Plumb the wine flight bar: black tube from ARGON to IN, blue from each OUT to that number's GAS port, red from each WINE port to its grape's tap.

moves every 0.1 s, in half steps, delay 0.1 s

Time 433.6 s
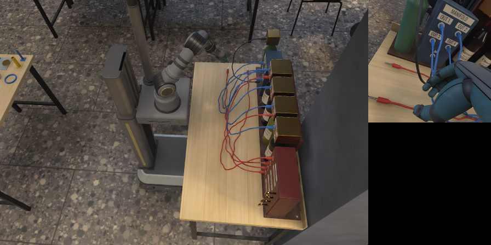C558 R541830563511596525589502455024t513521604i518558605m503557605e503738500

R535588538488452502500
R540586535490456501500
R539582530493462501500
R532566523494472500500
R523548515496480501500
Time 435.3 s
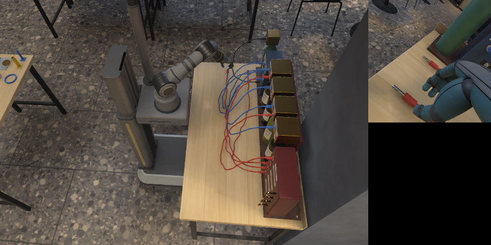C558 R553858573502599517599500489024t513521604i518558605m503557605e513759509

R518560503
R510548502
R506534500
R503520500
hold
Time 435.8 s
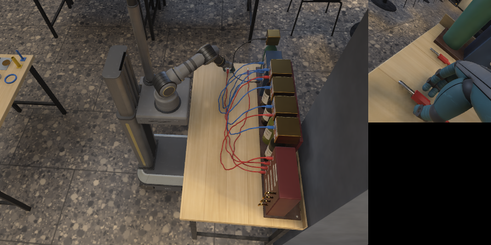C558 R556868573503598518599500487024t513521604i518558605m503557604e514767512

Rm500501501
R497504500
Rt500502500i500497500m500500502
Rt500505500i500495500m500498501
Ri500495500m500497501
Rt500504500i500495500m500497501
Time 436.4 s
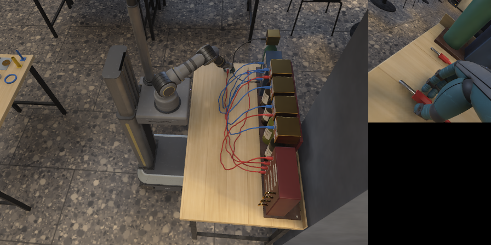C558 R556868573503598518599499487018t513524604i518554605m503555604e514767512

Rt500504500i500495500m500497501
Rt500504500i500494500m500496501
Rt500499500i500499500
Rm500496501
Rm500496500
